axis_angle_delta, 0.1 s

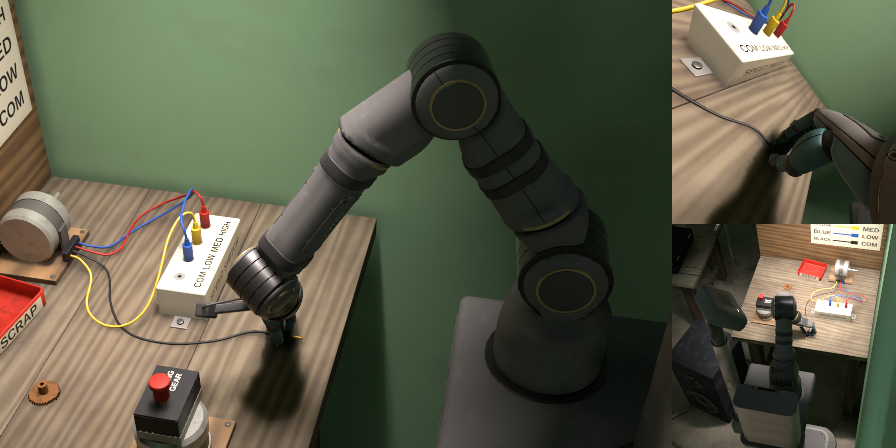R 404 -22 12, -3 0 -100, 5 -100 0, 11, tips 13 29 104, 18 53 105, 3 52 105. Base. Camera 133 909 960, 16 -77 -62, -98 -20 0

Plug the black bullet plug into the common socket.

position: -0.1 0.1 -0.3; rotation: 0.78 0.63 0.02 0.5; gripper: 0.0; thumb: 0.1 1.1 -0.4; index: -0.1 -1.0 -0.4; middle: 0.0 -0.5 -0.2
base: 0.0 0.0 0.0
